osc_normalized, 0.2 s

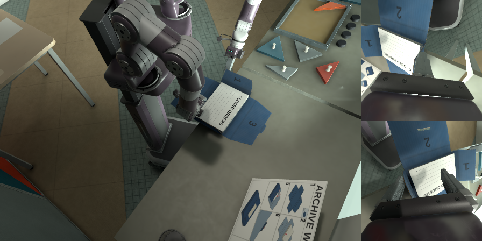R 225 -113 110, -1 55 -83, 38 77 51, 94. L 307 161 81, -17 -50 -85, 26 81 -53, 0. Base. Camera 421 -655 1029, -24 44 -87, 95 30 -11

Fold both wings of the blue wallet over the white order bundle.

[0.040, 0.122, 0.012, 0.000, 0.000, 0.000, -0.99, -0.045, -0.121, 0.013, 0.000, 0.000, 0.000, 1.00, 0.000, 0.000, 0.000]
